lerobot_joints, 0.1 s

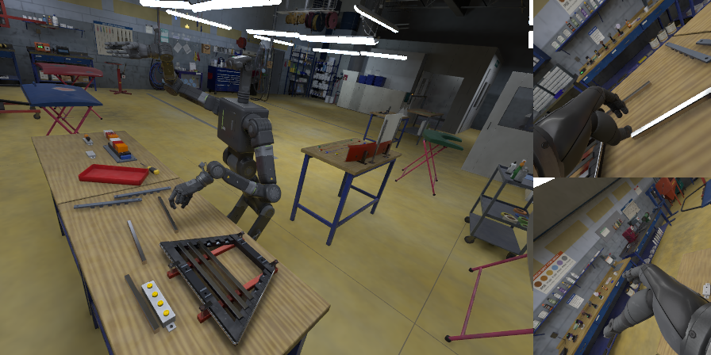R joints 106 48 -59 104 -142 84 -42, 553 -243 1531, 87 47 -11, 47 -88 -1, 96, tips 15 -12 123, 21 106 124, 4 106 125, -13 107 122, -28 104 102. L joints -3 30 4 126 22 -68 15, 433 304 964, 27 -1 -96, -96 1 -27, 23, tips 15 -28 124, 24 -66 125, 6 -66 125, -10 -40 66, -21 -39 60. Torso joints 392. Base. Camera 716 1221 1587, -57 -71 -43, -81 56 15
{"right_j1.pos": 106.3, "right_j2.pos": 48.0, "right_j3.pos": -58.6, "right_j4.pos": 104.4, "right_j5.pos": -141.6, "right_j6.pos": 83.7, "right_j7.pos": -42.3, "right_grip.pos": 100, "right_thumb_x.pos": 14.9, "right_thumb_y.pos": -12.0, "right_thumb_z.pos": 123.1, "right_index_x.pos": 21.1, "right_index_y.pos": 105.7, "right_index_z.pos": 124.2, "right_middle_x.pos": 3.9, "right_middle_y.pos": 106.3, "right_middle_z.pos": 125.3, "right_ring_x.pos": -12.6, "right_ring_y.pos": 106.7, "right_ring_z.pos": 121.6, "right_little_x.pos": -28.2, "right_little_y.pos": 104.4, "right_little_z.pos": 102.2, "left_j1.pos": -2.8, "left_j2.pos": 30.2, "left_j3.pos": 3.6, "left_j4.pos": 125.8, "left_j5.pos": 22.0, "left_j6.pos": -68.3, "left_j7.pos": 15.1, "left_grip.pos": 24, "left_thumb_x.pos": 15.1, "left_thumb_y.pos": -27.8, "left_thumb_z.pos": 124.3, "left_index_x.pos": 23.6, "left_index_y.pos": -65.7, "left_index_z.pos": 125.3, "left_middle_x.pos": 5.9, "left_middle_y.pos": -65.8, "left_middle_z.pos": 125.4, "left_ring_x.pos": -9.8, "left_ring_y.pos": -40.2, "left_ring_z.pos": 66.4, "left_little_x.pos": -21.4, "left_little_y.pos": -39.2, "left_little_z.pos": 59.5, "t1.pos": 391.9, "forward.pos": 0.0, "left.pos": 0.0, "turn_left.pos": 0.0}

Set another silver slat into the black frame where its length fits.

{"right_j1.pos": 106.3, "right_j2.pos": 48.0, "right_j3.pos": -58.5, "right_j4.pos": 104.4, "right_j5.pos": -141.6, "right_j6.pos": 83.7, "right_j7.pos": -42.3, "right_grip.pos": 100, "right_thumb_x.pos": 14.9, "right_thumb_y.pos": -12.0, "right_thumb_z.pos": 123.1, "right_index_x.pos": 21.1, "right_index_y.pos": 105.6, "right_index_z.pos": 124.2, "right_middle_x.pos": 3.9, "right_middle_y.pos": 106.3, "right_middle_z.pos": 125.3, "right_ring_x.pos": -12.6, "right_ring_y.pos": 106.7, "right_ring_z.pos": 121.6, "right_little_x.pos": -28.2, "right_little_y.pos": 104.3, "right_little_z.pos": 102.2, "left_j1.pos": 5.1, "left_j2.pos": 25.0, "left_j3.pos": -6.8, "left_j4.pos": 124.7, "left_j5.pos": 14.7, "left_j6.pos": -77.2, "left_j7.pos": 18.2, "left_grip.pos": 24, "left_thumb_x.pos": 14.8, "left_thumb_y.pos": -27.6, "left_thumb_z.pos": 124.8, "left_index_x.pos": 23.6, "left_index_y.pos": -66.0, "left_index_z.pos": 125.1, "left_middle_x.pos": 5.0, "left_middle_y.pos": -66.6, "left_middle_z.pos": 124.8, "left_ring_x.pos": -10.3, "left_ring_y.pos": -40.2, "left_ring_z.pos": 66.4, "left_little_x.pos": -20.8, "left_little_y.pos": -39.2, "left_little_z.pos": 59.7, "t1.pos": 391.9, "forward.pos": 0.0, "left.pos": -0.1, "turn_left.pos": 0.0}
